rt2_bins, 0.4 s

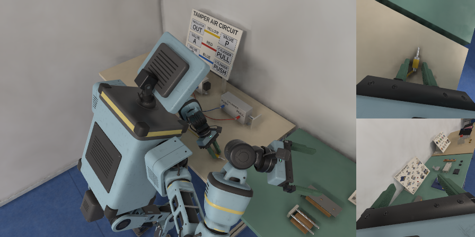R 271 -629 456, 69 -67 -26, -72 -67 -20, 110. L 362 -192 20, 14 -54 -83, -97 -25 0, 32. Base. Camera -240 -745 1065, 41 59 -70, 80 -60 -4

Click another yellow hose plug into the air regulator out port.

0 128 128 128 128 128 128 0 129 126 125 128 128 128 180 128 128 128
